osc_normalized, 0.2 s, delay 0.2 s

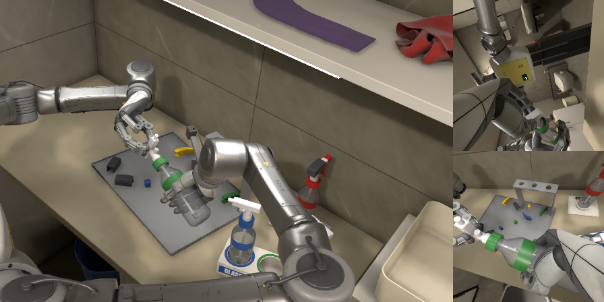R 493 15 193, -59 46 -66, 78 11 -62, 14, tips 16 35 131, 25 70 133, 6 61 131, -11 68 130. L 515 140 255, 0 -95 -30, 99 5 -16, 10, tips 16 -35 134, 26 -62 135, 8 -61 135, -11 -47 60. Base. Camera 29 -606 976, 55 55 -63, 75 -65 10

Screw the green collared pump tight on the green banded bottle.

[0.000, 0.000, 0.000, 0.000, 0.000, 0.000, 0.94, -0.007, -0.024, 0.012, -0.001, 0.008, 0.005, 0.001, 0.008, 0.002, 0.000, 0.000, 0.000, 0.002, 0.002, -0.006, -0.013, -0.575, -0.173, 1.00, 0.006, 0.000, 0.001, 0.000, 0.000, 0.000, 0.000, 0.000, 0.000, 0.000, 0.000, 0.000, 0.000, 0.000, 0.000]
